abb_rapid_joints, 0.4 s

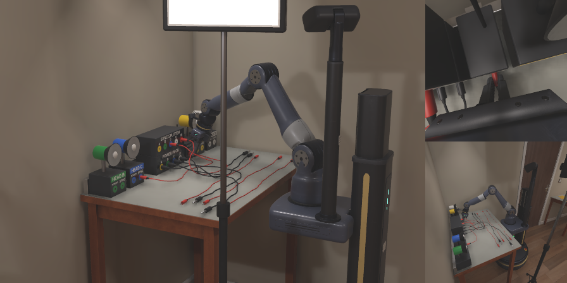R joints 18 46 68 10 44 -25, 654 -167 837, 38 1 -92, 1 -100 0, 10. Torso joints 382. Base. Camera -654 2156 1563, 45 -86 -25, -89 -46 0
MoveAbsJ [18.3,46.1,68.5,10.5,44.5,-25.0], vmax, fine, tool0;
g_MoveTo 10.5;
Set_torso [382.3];
Set_base [0.0,0.0,0.0];

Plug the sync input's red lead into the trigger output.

MoveAbsJ [18.4,46.0,68.7,10.4,44.5,-25.0], vmax, fine, tool0;
g_MoveTo 25.5;
Set_base [-0.3,0.0,0.0];
